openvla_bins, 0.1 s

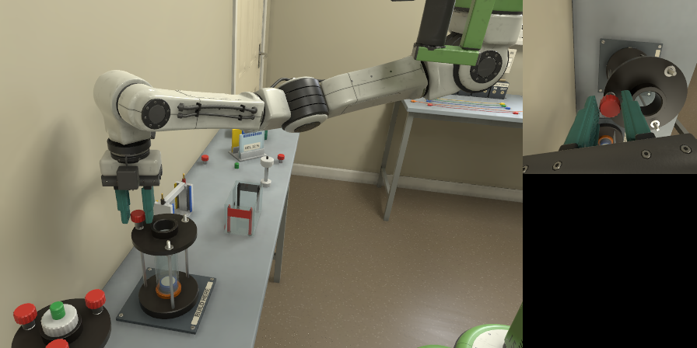R -230 75 730, -5 88 47, 99 0 11, 32. Base. Camera 619, 5 -88 -46

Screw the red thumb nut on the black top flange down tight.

128 128 128 128 128 128 59 128 128 128
